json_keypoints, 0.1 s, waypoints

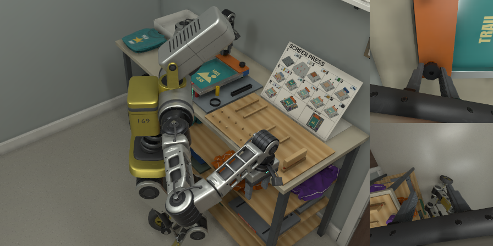R 299 -388 1056, 0 0 -100, -83 -56 0, 60. L 328 693 900, 0 0 -100, -95 -32 0, 31. Base. Camera 52 -1179 2051, 2 75 -66, 100 -3 -1
{"right": {"points": [299.1, -388.3, 1175.8, 331.7, -366.3, 1055.7, 265.4, -410.7, 1056.0]}, "left": {"points": [328.0, 692.3, 1020.4, 304.1, 684.3, 900.4, 352.4, 700.8, 900.5]}, "base": [0.0, 0.0, 0.000]}

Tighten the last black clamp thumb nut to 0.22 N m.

{"right": {"points": [298.9, -388.7, 1175.8, 331.4, -366.5, 1055.6, 265.3, -411.1, 1056.0]}, "left": {"points": [327.1, 691.0, 1021.2, 304.9, 695.1, 901.1, 350.2, 687.2, 901.2]}, "base": [0.0, -0.1, 0.000]}
